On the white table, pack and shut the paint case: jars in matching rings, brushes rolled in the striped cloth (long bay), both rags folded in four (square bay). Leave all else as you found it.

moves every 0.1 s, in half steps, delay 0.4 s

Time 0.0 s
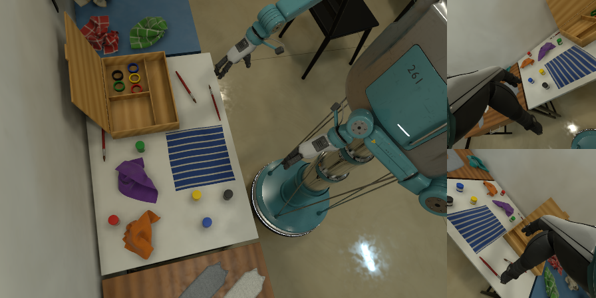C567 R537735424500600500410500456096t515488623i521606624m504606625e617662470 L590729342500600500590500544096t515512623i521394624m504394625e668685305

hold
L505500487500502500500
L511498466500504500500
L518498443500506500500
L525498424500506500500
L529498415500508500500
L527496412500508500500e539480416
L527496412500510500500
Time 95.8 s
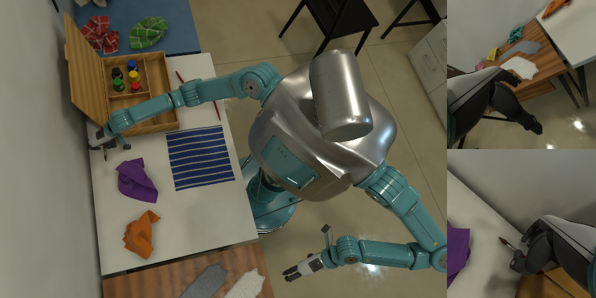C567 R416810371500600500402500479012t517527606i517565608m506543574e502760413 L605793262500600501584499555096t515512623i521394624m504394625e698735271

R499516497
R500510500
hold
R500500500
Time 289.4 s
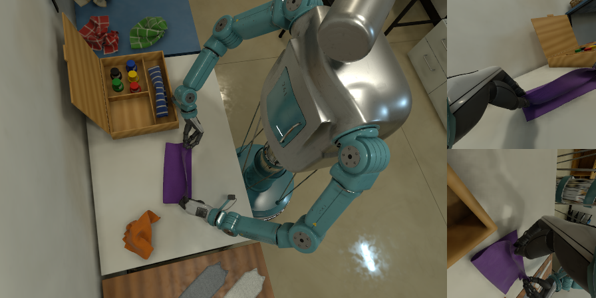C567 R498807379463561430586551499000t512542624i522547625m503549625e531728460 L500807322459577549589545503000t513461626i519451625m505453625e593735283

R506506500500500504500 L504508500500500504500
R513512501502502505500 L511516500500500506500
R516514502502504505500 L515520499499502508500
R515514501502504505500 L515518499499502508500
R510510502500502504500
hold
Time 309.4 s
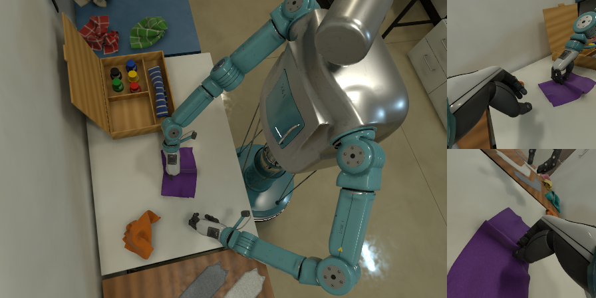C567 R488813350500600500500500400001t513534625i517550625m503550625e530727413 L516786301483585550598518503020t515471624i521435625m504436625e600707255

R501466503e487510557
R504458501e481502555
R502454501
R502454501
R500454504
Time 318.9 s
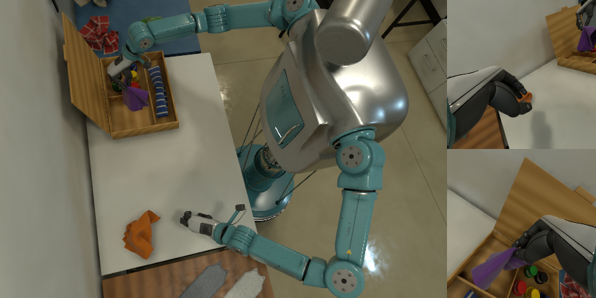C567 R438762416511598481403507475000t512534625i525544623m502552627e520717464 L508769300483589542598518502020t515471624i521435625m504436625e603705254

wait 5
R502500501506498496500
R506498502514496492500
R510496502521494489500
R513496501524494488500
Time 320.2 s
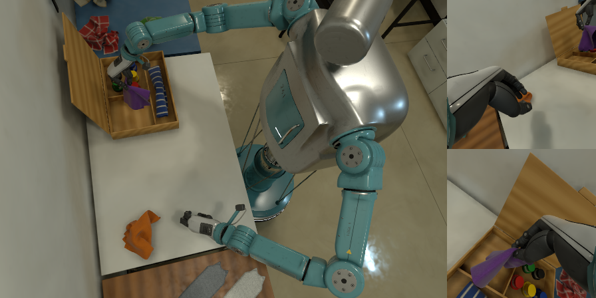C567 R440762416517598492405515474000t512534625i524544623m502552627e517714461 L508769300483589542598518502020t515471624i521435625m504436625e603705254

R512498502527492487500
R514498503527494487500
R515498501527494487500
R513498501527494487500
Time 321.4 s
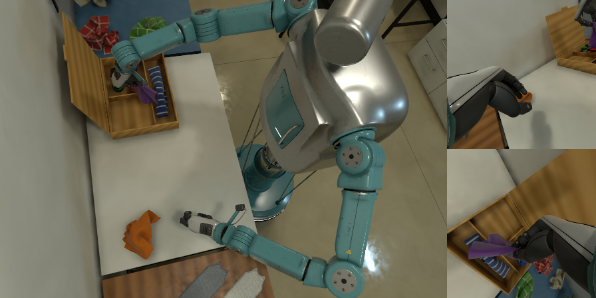C567 R447760420538583541416550479000t512534625i524544623m502551627e509705444 L508769300483589542598518502020t515471624i521435625m504436625e603705254

R479492494480506514500
R473490492474510518500
R474490490472510517500
R473490492472508517500
R475490493475508516500
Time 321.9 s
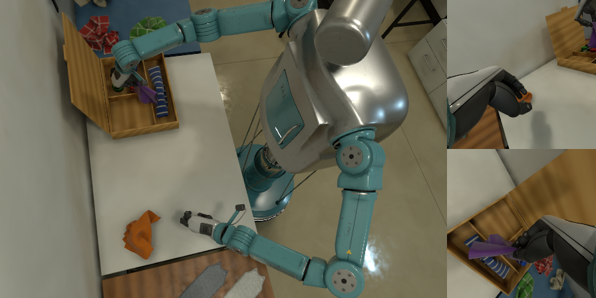C567 R445759419535587535413544477000t512534625i524544623m502551627e510705446 L508769300483589542598518502020t515471624i521435625m504436625e603705254

R482492495483506511500
hold
hold
hold
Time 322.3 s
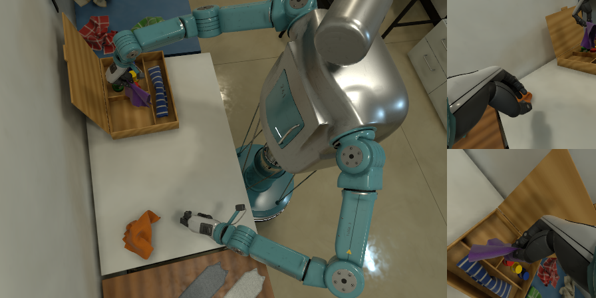C567 R440758417527595517408530476000t512534625i524544623m502551627e511707452 L508769300483589542598518502020t515471624i521435625m504436625e603705254

hold
hold
hold
R500508500e501510498 L500508500e501512503
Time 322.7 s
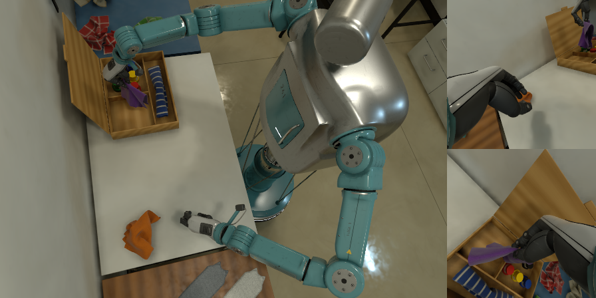C567 R438757416524596512407526476000t512534625i524544623m502551627e512708452 L508769300483589542598518502020t515471624i521435625m504435625e603705254

R500522500e501530496 L500522500e503530503
R501540498e500552494 L500538500499500497500e505548504
R501552498e500562494 L498550499e503558503
R500556500e500564494 L500556500e503560503
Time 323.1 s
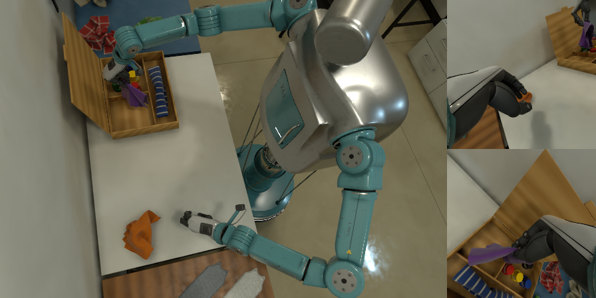C567 R438758416524596512407526476000t512534625i524544623m502551627e512708452 L508769300483589542598518502020t515471624i521435625m504435625e603705254

R499548502e500558496 L500550500e502552501
R500542500e499554497 L500542500e503546499
R500540500e498552499 L500538500e503546499
R500542500e498552499 L500540500e503546499
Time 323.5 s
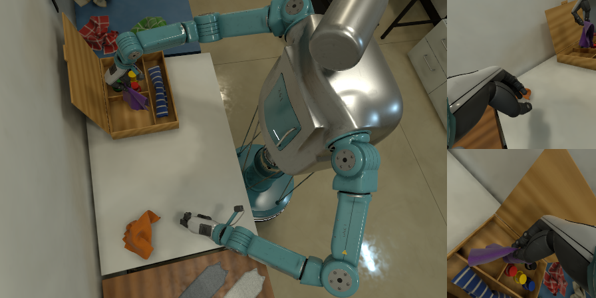C567 R438766416524596512407526476000t512534625i524544623m502551627e512720451 L508778300484589542599517502020t515471624i521435625m504436625e603717255

R500536500e496552499 L500538500e503544499
R500534500e496552499 L500536500e503544499
R500528500e496552499 L500530500e505542498
Re497540497 Le505530498
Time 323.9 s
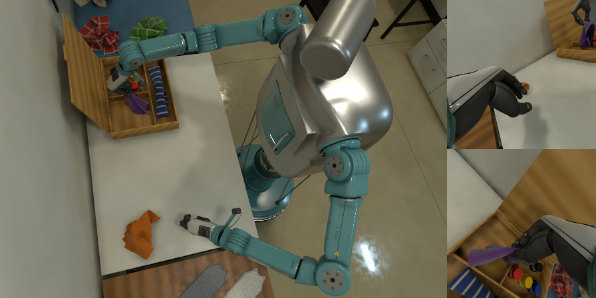C567 R438777416524596512407526476000t512534625i524544623m502551627e512732451 L508788300484589542599517502020t515471624i521435625m504436625e604726255

L500502500499500502500
hold
hold
hold
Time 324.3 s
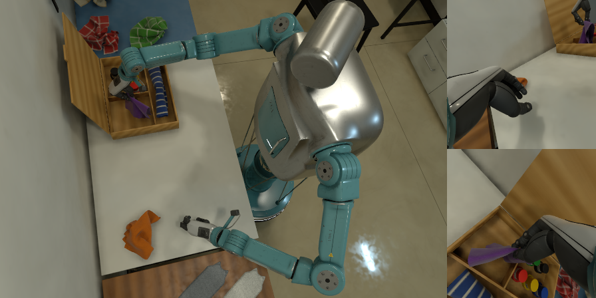C567 R438783416524596512407526476000t512534625i524544623m502551627e511742451 L508794300484589542599517502020t515471624i521435625m504436625e605735254

hold
L500502500
hold
hold
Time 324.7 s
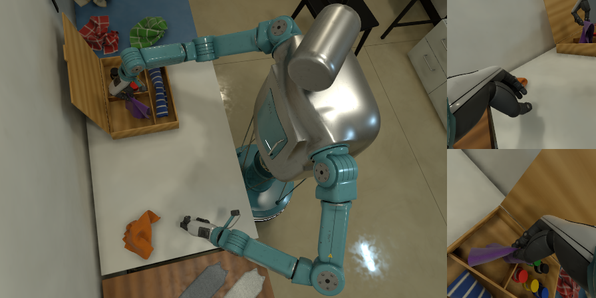C567 R438782416524596512407526476000t512534625i524544623m502551627e511742450 L508793300483589541598518502020t515471624i521435625m504436625e605735254

hold
hold
hold
hold
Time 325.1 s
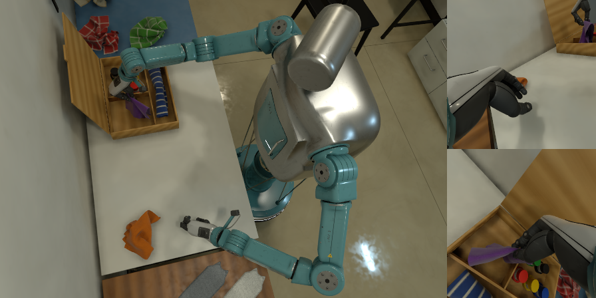C567 R438782416524596512407526476000t512534625i524544623m502551627e511742450 L508794300483589541598518502020t515471624i521435625m504436625e605735254

hold
hold
hold
R512502502500508500500
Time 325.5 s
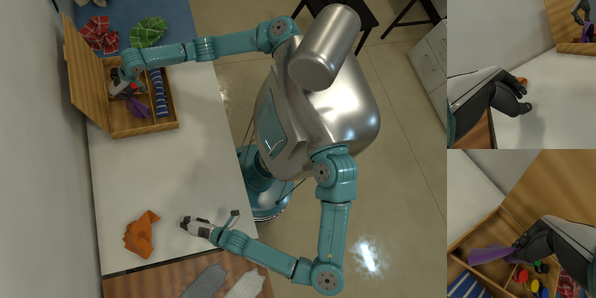C567 R438782416524596512407526476000t512534625i524544623m502551627e511742450 L508794300483589542598518502020t515471624i521435625m504436625e605735254

R525502507497518501500
R536504512496526500500
R543504512496532500500
R546504513496536499500
R546504513496534499500
R538504512496528499500
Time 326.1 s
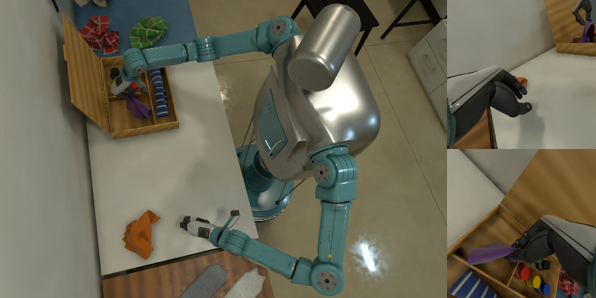C567 R443783417525597507404525486000t512534625i524544623m502551627e515746453 L508794300483589542598518502020t515471624i521435625m504436625e605735254

R527504508498520499500
R514502503498512499500
hold
R500500500
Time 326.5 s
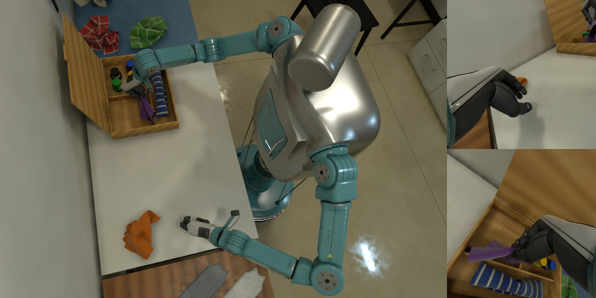C567 R452784419525597499404525508000t512534625i524544623m502551627e521752457 L508794300483589542598518502020t515471624i521435625m504436625e605735254

hold
hold
hold
hold
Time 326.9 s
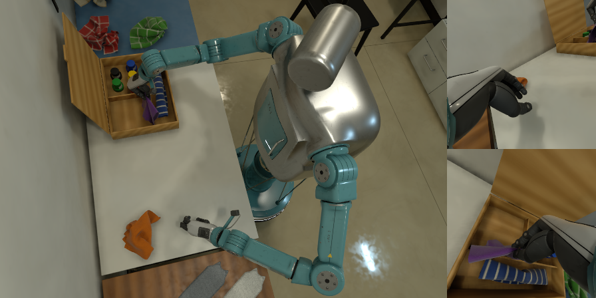C567 R454784420526597496404526513000t512534625i524544623m502551627e522753458 L508794300483589541598518502020t515471624i521435625m504436625e605735254

R494506498500498500500
R486512497
R481520495500496500500
R477522493500494500500
R475524493500494500500
R474524494499492502500
R474524494500490504500
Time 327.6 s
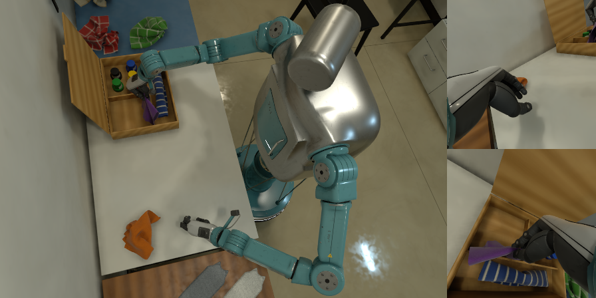C567 R452785419526597497404526512000t512534625i524544623m502551627e521753457 L508794300483589541598518502020t515471624i521435625m504436625e605735254

R475522493500488504500
R475524493500486504500
R475524493500486504500
R475524493500486506500
